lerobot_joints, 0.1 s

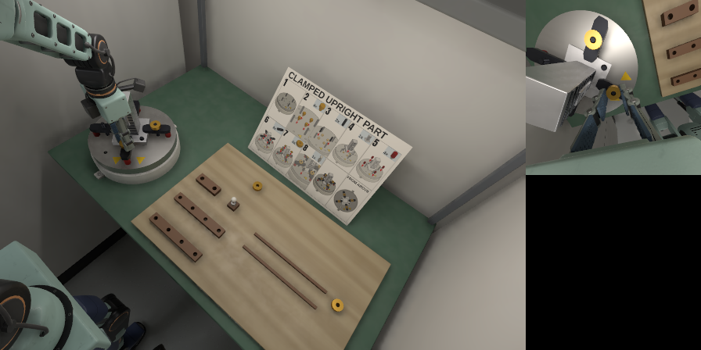R joints -33 30 5 106 -4 44 44, 416 287 141, 1 0 -100, -8 -100 0, 28. Torso joints 440. Base. Camera 203 -291 821, 48 27 -83, 64 -76 12
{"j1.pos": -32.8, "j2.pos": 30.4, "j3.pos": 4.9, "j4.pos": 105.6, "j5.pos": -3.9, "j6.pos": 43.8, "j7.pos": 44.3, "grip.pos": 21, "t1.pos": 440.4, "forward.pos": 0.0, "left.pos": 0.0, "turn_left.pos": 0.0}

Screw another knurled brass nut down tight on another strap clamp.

{"j1.pos": -38.0, "j2.pos": 30.3, "j3.pos": -1.4, "j4.pos": 105.6, "j5.pos": 0.6, "j6.pos": 43.9, "j7.pos": 66.3, "grip.pos": 14, "t1.pos": 440.5, "forward.pos": 0.0, "left.pos": 0.0, "turn_left.pos": 0.0}
